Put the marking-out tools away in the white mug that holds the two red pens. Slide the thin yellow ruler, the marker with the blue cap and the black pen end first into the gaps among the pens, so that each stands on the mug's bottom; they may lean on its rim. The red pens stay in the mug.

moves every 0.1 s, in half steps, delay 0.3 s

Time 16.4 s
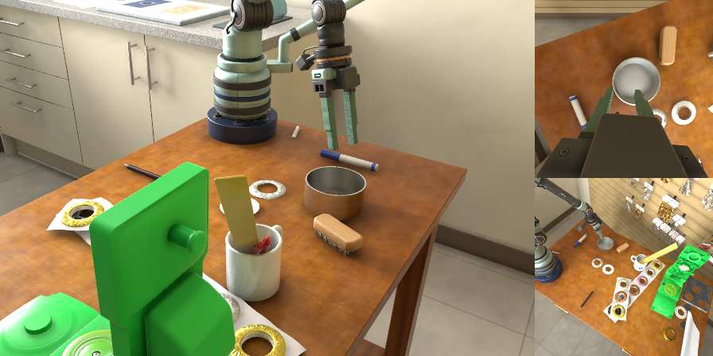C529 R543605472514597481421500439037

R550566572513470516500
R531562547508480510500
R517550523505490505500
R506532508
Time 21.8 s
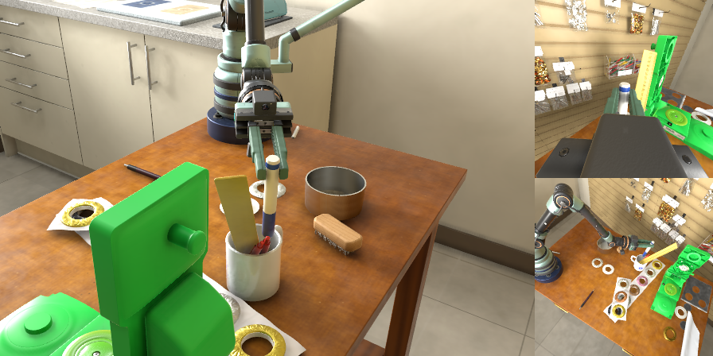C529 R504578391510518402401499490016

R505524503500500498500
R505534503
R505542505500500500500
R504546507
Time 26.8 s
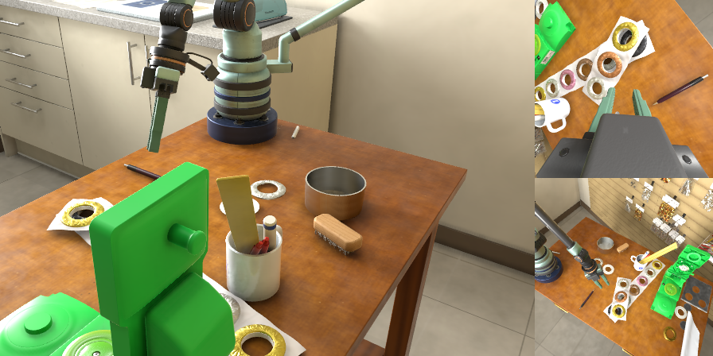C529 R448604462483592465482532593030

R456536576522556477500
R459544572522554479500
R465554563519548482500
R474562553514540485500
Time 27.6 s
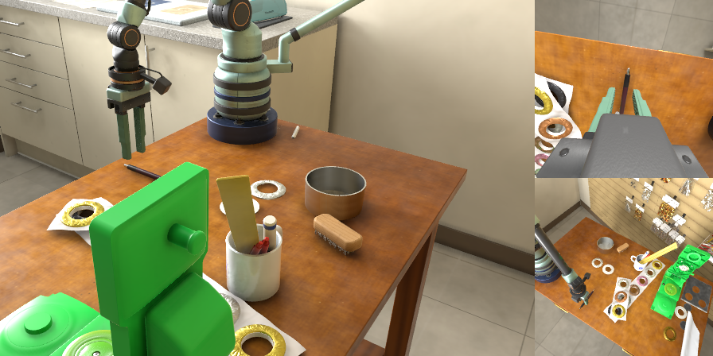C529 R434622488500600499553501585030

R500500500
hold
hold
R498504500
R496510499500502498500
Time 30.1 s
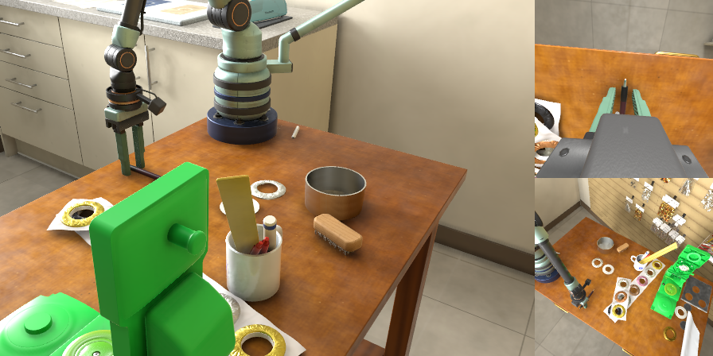C529 R433630489500600500555499583011

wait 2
R502484499500498502500
R504464493498494501500
R512440478494484507500
R520426462489472512500
R530424446483458516500
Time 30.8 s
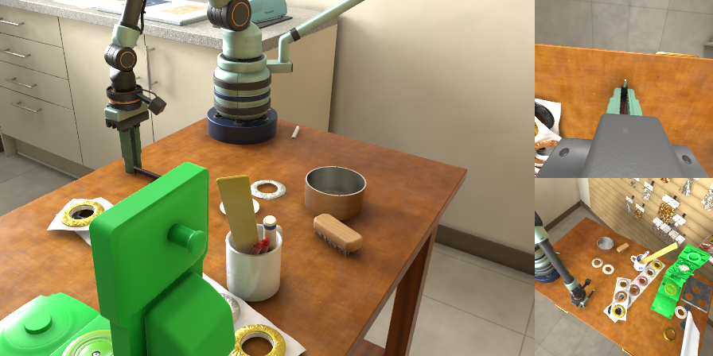C529 R434628489500600500554500584010

R540430432481448520500
R544440424478444521500
R547448419478444523500
R550454418478444523500
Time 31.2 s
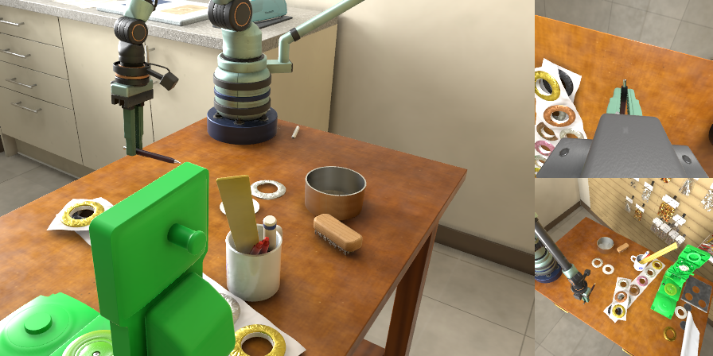C529 R437615482493599491537511592010

R552458416475444525500
R554460417475446527500
R557462415473448526500
R557462413472448528500
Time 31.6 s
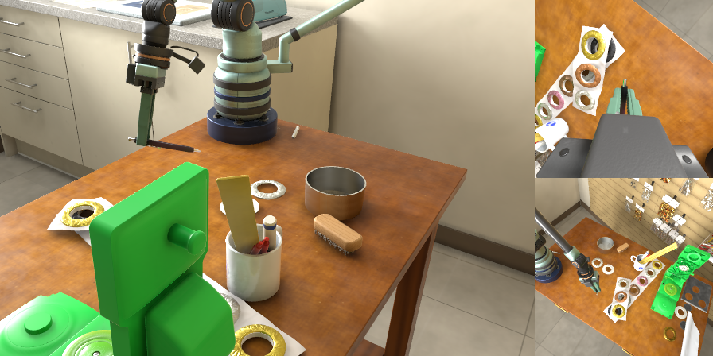C529 R446603466484594471494528596010

R559462412472450530500
R559462412469452531500
R562460410467452533500
R564460411466454535500
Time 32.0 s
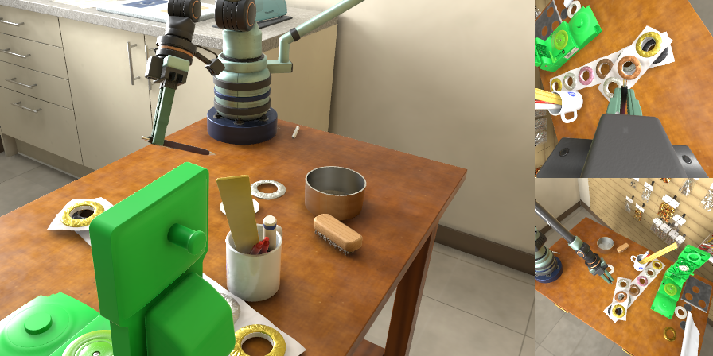C529 R457594446483581445448540575010

R564462411466458535500
R564462409464460536500
R565462407462464538500
R567464406461466540500
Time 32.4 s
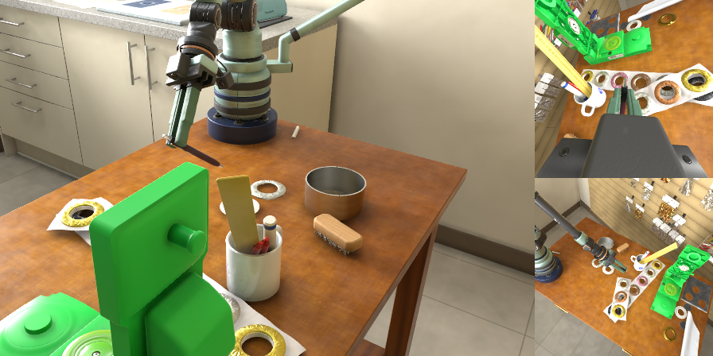C529 R470586428488562423418537543010

R567470406461470540500
R560478410462476536500
R551488420466482529500
R536502441477488519500
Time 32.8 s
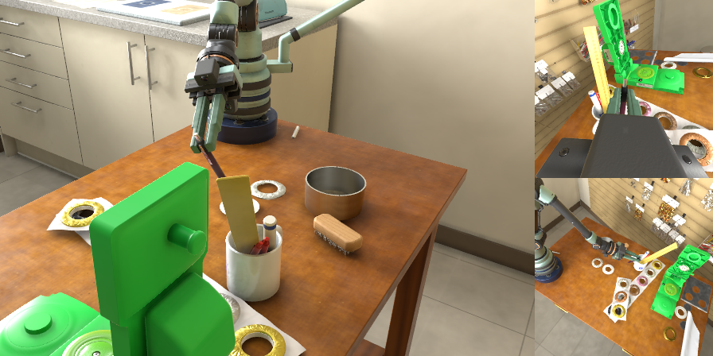C529 R481579411495540408404522515010

R520512462489494512500
R507512481
hold
R498502500500500500500
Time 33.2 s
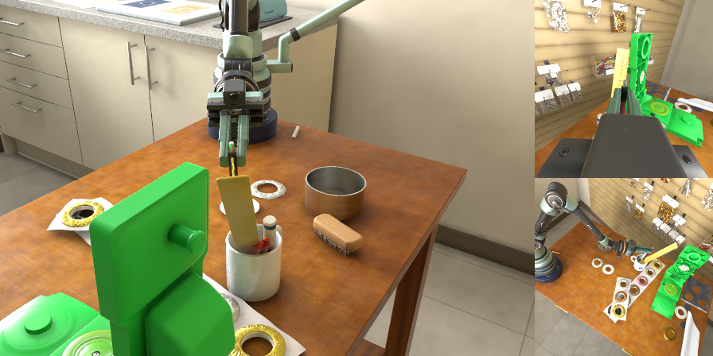C529 R492576395502517402400502498010

hold
hold
R498506500
R496514501
R495524503
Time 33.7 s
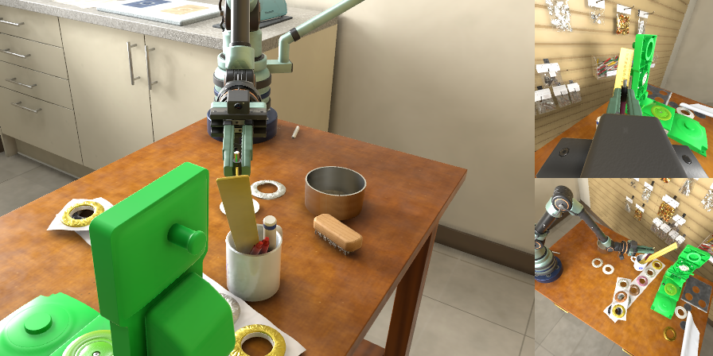C529 R493578392503516401400500497010

R493530504500502500500
R493540504
R495546505
R498548508
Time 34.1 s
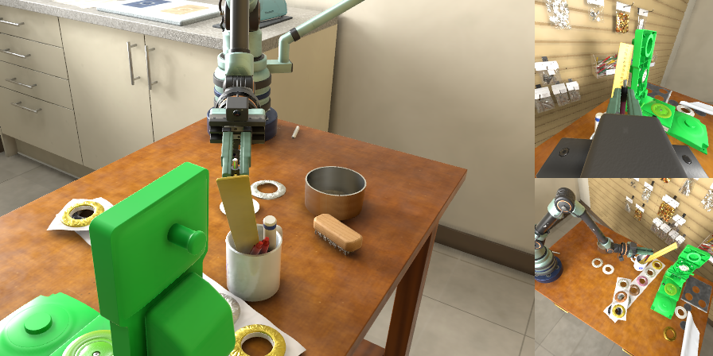C529 R492582393502516401400500498010

R498548508
R499546506
R499542506
R500534506
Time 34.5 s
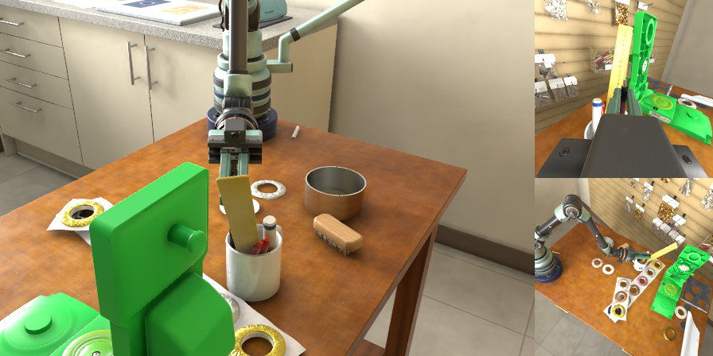C529 R491592394502516401400500498010

R499524504
R500512502
hold
hold
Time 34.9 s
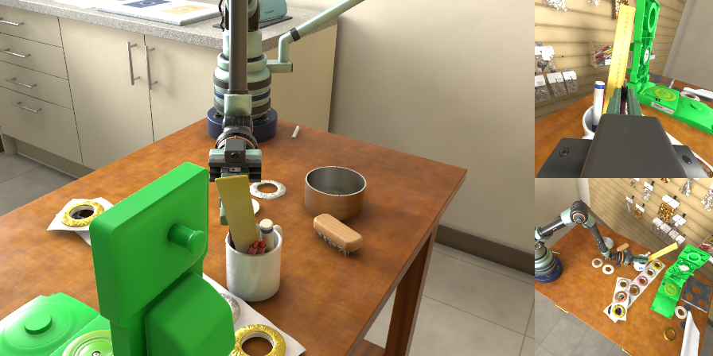C529 R491599395502515401400500498010

hold
R500502500
R500506500
R500510502
R500512502
R500512502
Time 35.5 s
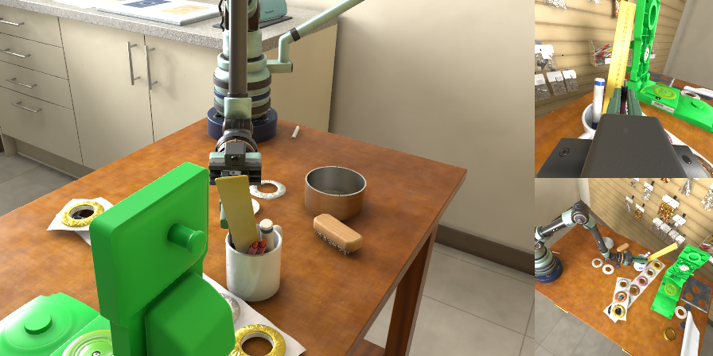C529 R491600395502516401400500498010

R500514502
R500500500
hold
hold
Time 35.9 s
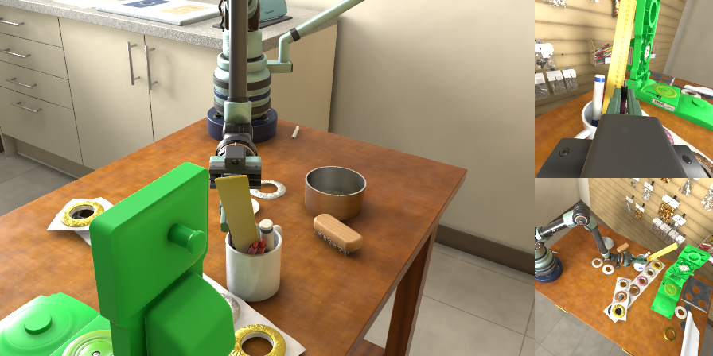C529 R491602396502515401400500498010

hold
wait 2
R500500500498500500514
hold
hold
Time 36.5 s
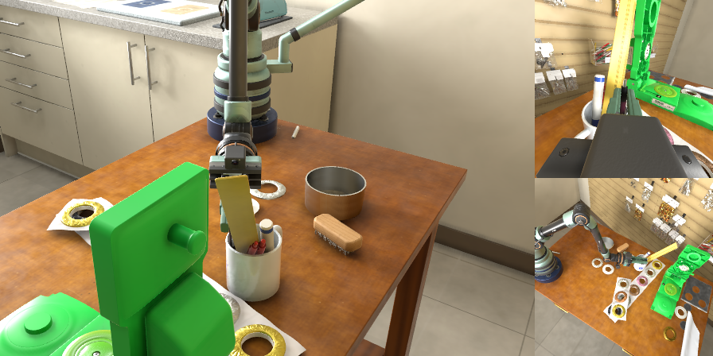C529 R491602396502516401400500498010

hold
R499498504
R498494514
R498486532502500500500
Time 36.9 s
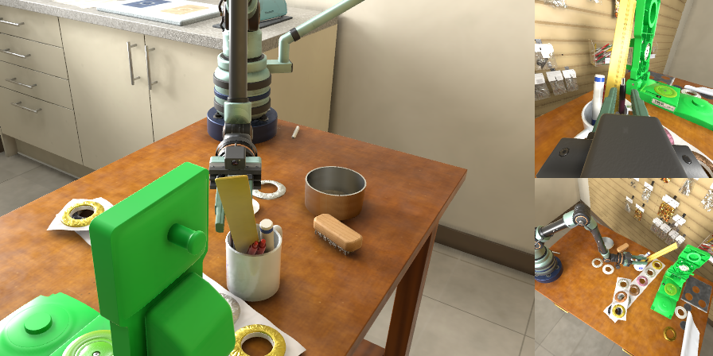C529 R491602396502515401400500498024

R500478549504500499500
R500466564508500500540
R500454574515500500500
R498446572518500501500
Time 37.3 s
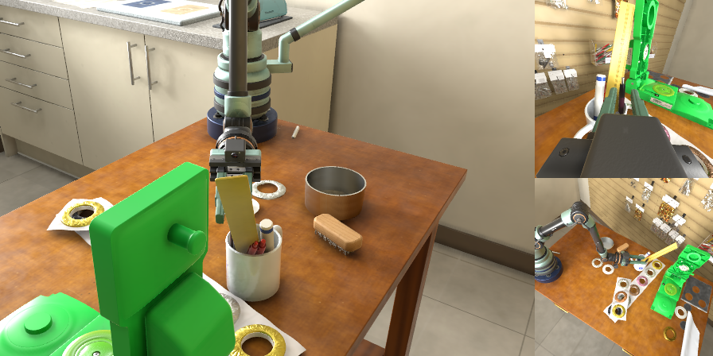C529 R491600400502516401400500498024

R499448562520500501500
R499458545518500501500
R500470531515500500500
R500482516510500501500
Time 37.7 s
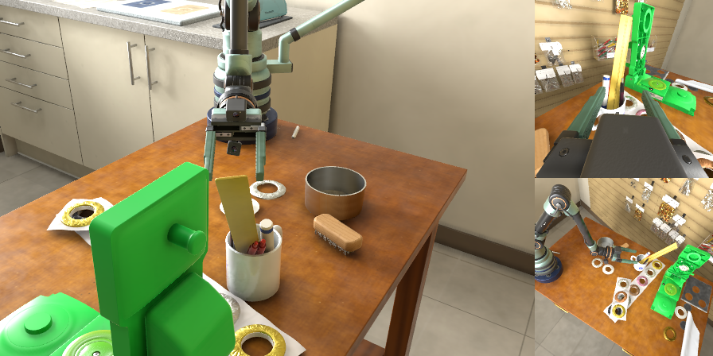C529 R490589416502528404400500498064

R500492506
hold
hold
hold
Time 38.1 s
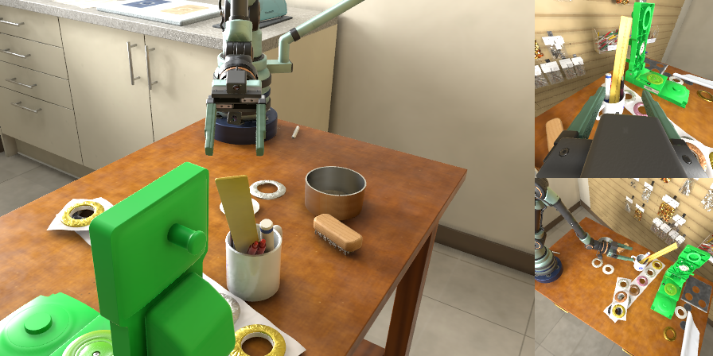C529 R490584421502536407400500498064

hold
hold
hold
hold
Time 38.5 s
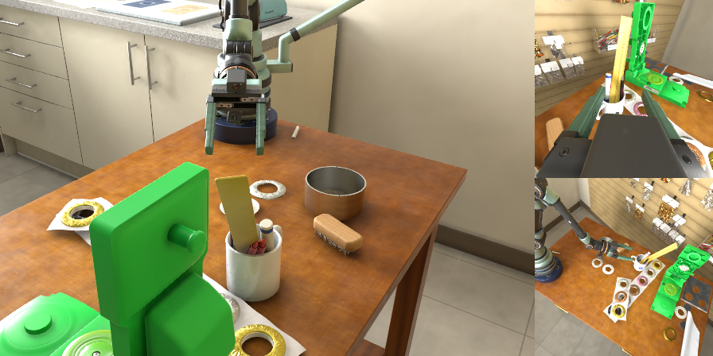C529 R490584421502536407400500498064

hold
hold
hold
hold
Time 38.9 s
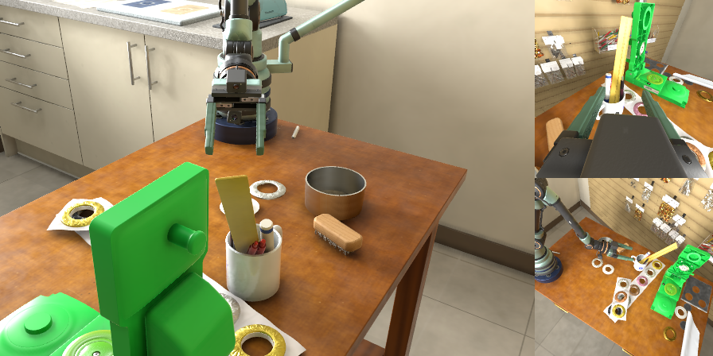C529 R490584421502536407400500498064

done
